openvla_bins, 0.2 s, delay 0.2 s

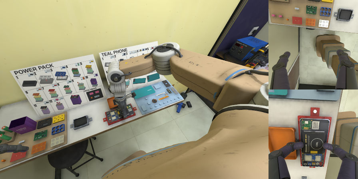R -73 134 658, 0 64 77, 38 71 -60, 48, tips 0 -33 132, 0 32 133. L -423 221 315, 0 64 76, 86 -39 33, 126, tips 0 75 146, 0 -74 147. Base. Head -30 50. Camera 620, 0 -64 -77

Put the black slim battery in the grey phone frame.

128 130 129 125 128 128 68 128 128 128 128 128 128 128 128 128 128 128 128 255 128 128 128 128 128 128 128 128 128 128 128
